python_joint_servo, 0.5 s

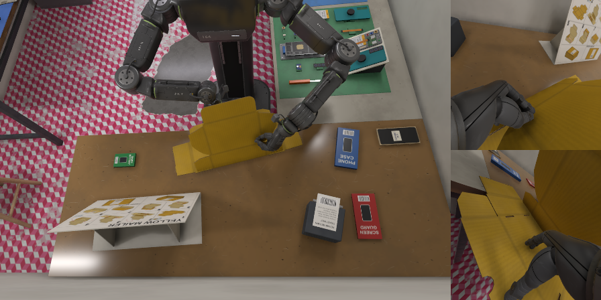R joints 73 29 -96 116 40 -62 57, 435 27 15, -1 -1 -100, 76 65 -1, 81, tips 12 -11 103, 20 88 105, 5 89 105, -9 34 55, -18 33 50. L joints 59 53 -62 96 95 -59 58, 527 145 91, -35 -74 -58, -87 3 49, 0, tips 12 -35 104, 20 -40 105, 5 -41 105, -8 -35 49, -18 -34 45. Torso joints 657. Base. Camera 966 147 1089, -37 -12 -92, -5 99 -11
right.servo_j([1.274, 0.506, -1.671, 2.028, 0.705, -1.078, 0.999])
right.gripper.move(0.081)
right.move_thumb(0.012, -0.011, 0.103)
right.move_index(0.020, 0.088, 0.105)
right.move_middle(0.005, 0.089, 0.105)
right.move_ring(-0.009, 0.034, 0.055)
right.move_little(-0.018, 0.033, 0.050)
left.servo_j([1.024, 0.930, -1.081, 1.676, 1.654, -1.033, 1.013])
left.gripper.move(0.000)
left.move_thumb(0.012, -0.035, 0.104)
left.move_index(0.020, -0.040, 0.105)
left.move_middle(0.005, -0.041, 0.105)
left.move_ring(-0.008, -0.035, 0.049)
left.move_little(-0.018, -0.034, 0.045)
torso.move(0.657)
base.move(0.000, 0.000, 0.000)

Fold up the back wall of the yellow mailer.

right.servo_j([1.274, 0.496, -1.676, 2.005, 0.732, -1.079, 0.987])
right.gripper.move(0.080)
right.move_index(0.020, 0.089, 0.105)
right.move_middle(0.003, 0.092, 0.106)
left.servo_j([0.900, 0.755, -0.861, 1.229, 2.007, -1.003, 0.316])
left.move_thumb(0.013, -0.043, 0.100)
left.move_index(0.020, -0.038, 0.104)
left.move_middle(0.005, -0.037, 0.103)
left.move_little(-0.018, -0.034, 0.044)
